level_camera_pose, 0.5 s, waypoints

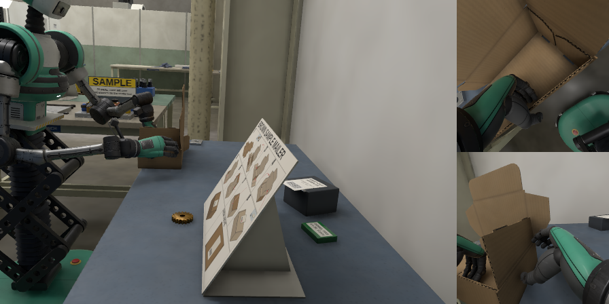R -219 358 1312, 24 54 81, 90 -44 3, 73, tips 13 2 124, 20 89 125, 4 89 125, -12 89 122, -26 87 110. L -315 412 1452, -42 91 1, -91 -42 1, 27, tips 15 -18 124, 21 -59 123, 4 -61 122, -12 -64 122, -28 -65 109. Base. Camera 1232, 1 26 97, 100 -6 0
R445589578524554581590456503073t500500500i500500500m500500500r500500500l500500500 L421603613458591501409458501027t500500500i500500500m500500500r500500500l500500500 B500500500

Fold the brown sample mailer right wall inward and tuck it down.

R442587579543556571570430512039t503530498i500484500m500492499l499503499 L421605613457590502410457501034t500499500i500492502m500492503
